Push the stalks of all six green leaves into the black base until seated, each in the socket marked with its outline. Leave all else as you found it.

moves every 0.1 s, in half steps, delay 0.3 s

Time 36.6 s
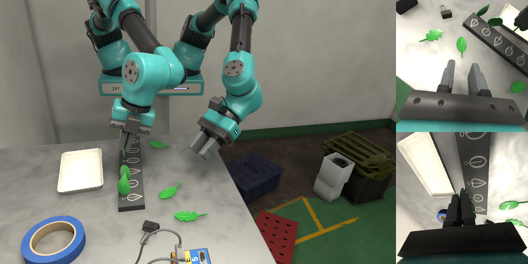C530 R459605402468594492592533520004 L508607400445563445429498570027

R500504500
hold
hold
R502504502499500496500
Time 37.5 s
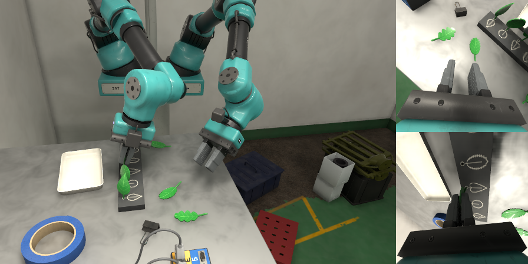C530 R460609401470595490593531520004 L510609396449564443426500567027

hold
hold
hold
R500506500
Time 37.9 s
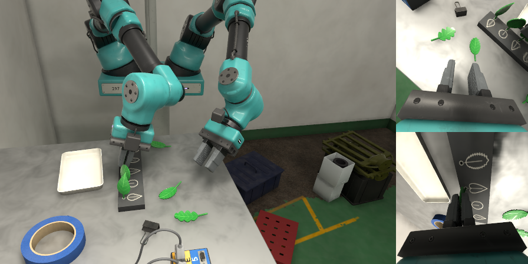C530 R459611400470595491593531520004 L510609396449564443426500567027

R500510500
R500512500
R500512500
hold
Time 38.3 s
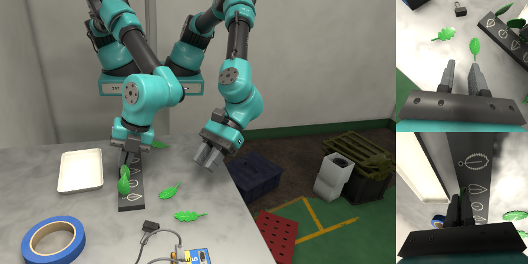C530 R459612400470595491593531520004 L510609396449564443426500567027

hold
hold
R500508500
R500510500
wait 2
R500500500
hold
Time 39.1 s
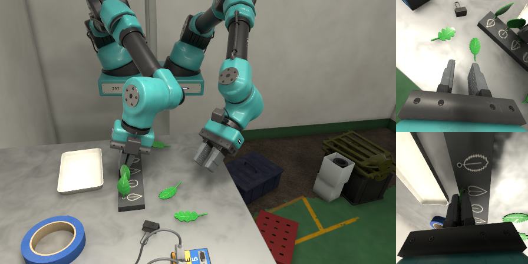C530 R460613400470595491593531520004 L510609396449564443426500567027

hold
hold
R500500500500500500518
hold
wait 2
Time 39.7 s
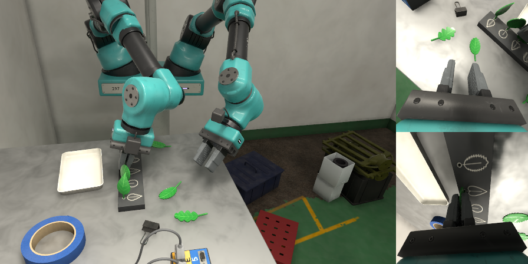C530 R459613400470595491593531520008 L510609396449564443426500567027

R502496500 L500498500
R507484503 L498492498
R511468506 L491490498
R515450505 L481494498
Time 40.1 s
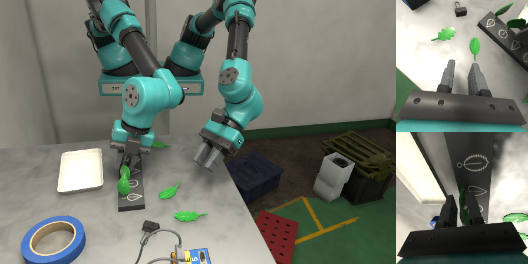C530 R460613400470595491593531520022 L510609396449564443426500567027

R519444510502500489500 L475500499
R522444526506502462500 L475504497
R519450539511502438500 L477508497
R515454550516504425500 L475510497
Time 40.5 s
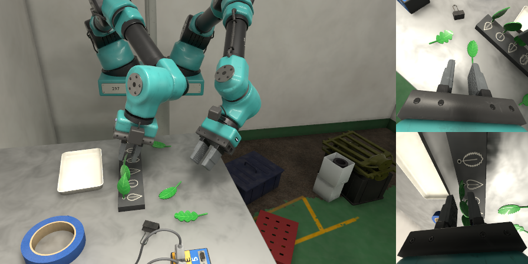C530 R463604402473596491594528520022 L507608396449564443426500567027

R516458554517504420500 L477510497
R512458557515504421500 L477510497
R510458557516504423500 L479512496
R507454560516502425500 L481512496
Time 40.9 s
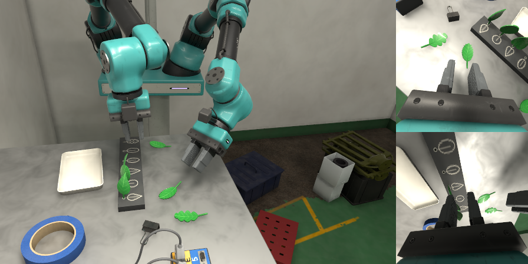C530 R467594412523597501596477518022 L501610395449564443426500567027

R505450562514502425500 L481512498
R504452556512504434500 L484510500
R502456549511504446500 L487510499
R501470534507500466500 L493506497
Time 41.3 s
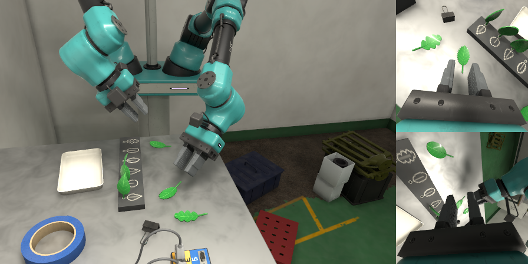C530 R469585425571570509569429512022 L497612394449564443426500567027

hold
L500502500502500500500
R500500500502500500500
hold
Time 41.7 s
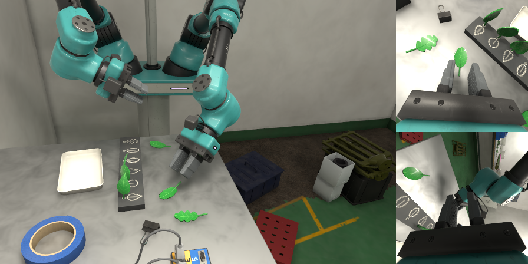C530 R469578433587549511548413507022 L495613394449564443426500567027

L500500500500500500488
L500504498498500502500
L497512497495498505500
L495520495493498506500
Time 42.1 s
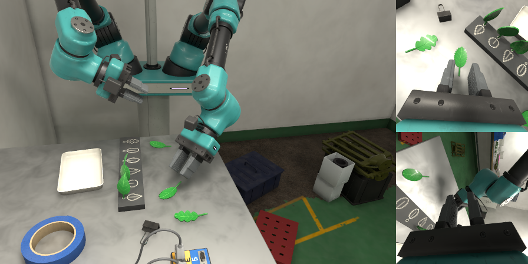C530 R469578433587548511548413507022 L495614394449565444426500567025

L492526492491498506500
L494526493493498506500
L497522497
L500510498
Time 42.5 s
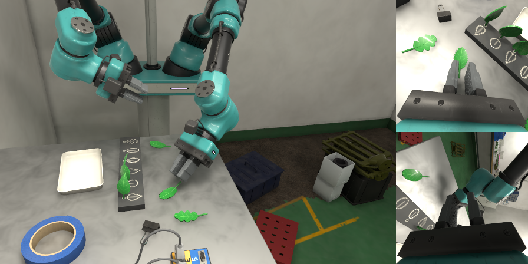C530 R469578433587548511548413507022 L494617393447560440425500566015

L500504500
hold
hold
L500500500500500500484
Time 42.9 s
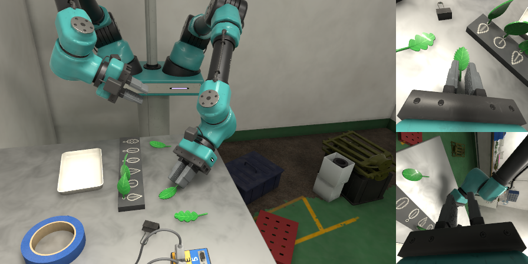C530 R469578433587548512548413507022 L494620392447558439425500566015

hold
hold
hold
hold
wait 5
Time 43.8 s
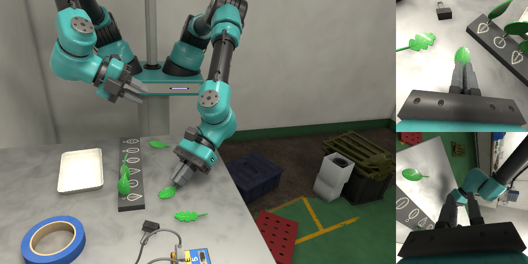C530 R469578433587548512548413507022 L494620392447558439425500566003

L500472510
L501440524498504502500
L500414555495518507500
L496408587493534514500
L495408608490546521500
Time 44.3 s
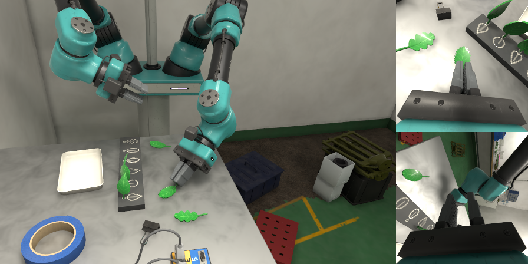C530 R469578433587548512548413507022 L494616394446558439425500566003

L490422615489554525500
L484426622488562527500
L478434617488564527500
L476452585491552523500
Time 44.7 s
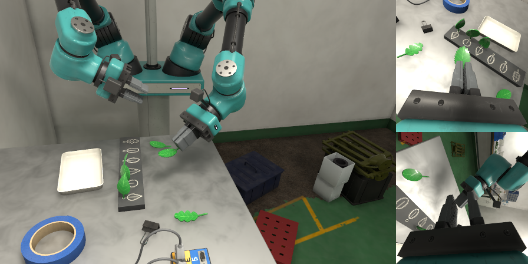C530 R469578433587548512548413507022 L493597413426548452444497583003

L474468551491538516500
L482486520496520509500
L493496508
hold
